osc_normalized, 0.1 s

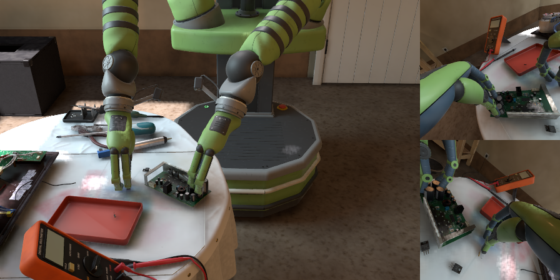R 824 -278 20, 6 -4 -100, 100 5 6, 12, tips 15 27 146, 23 55 144, 6 55 144. L 855 -108 46, 3 -23 -97, -98 20 -8, 24, tips 15 -19 147, 24 -55 146, 6 -61 143. Camera 1600 -34 604, -85 -6 -52, -6 100 -2

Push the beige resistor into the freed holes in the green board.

[-0.002, -0.004, -0.001, 0.000, 0.000, 0.000, 0.80, 0.000, 0.000, 0.000, 0.000, 0.000, 0.000, 0.000, 0.000, 0.000, 0.000, 0.000, 0.000, 0.000, 0.000, 0.000, 0.86, 0.000, 0.000, 0.000, 0.000, 0.000, 0.000, 0.000, 0.000, 0.000]
